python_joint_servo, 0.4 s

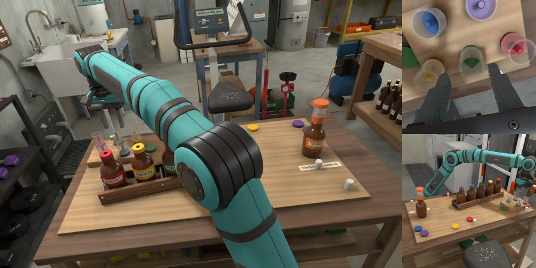R joints -48 29 59 0 92 40, 644 653 119, 0 0 -100, -14 99 0, 46. Camera -32 201 553, 81 18 -56, 15 -98 -8
arm.servo_j([-0.843, 0.500, 1.028, -0.001, 1.608, 0.702])
arm.gripper.move(0.046)

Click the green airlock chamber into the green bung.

arm.servo_j([-0.844, 0.508, 1.029, -0.001, 1.601, 0.698])
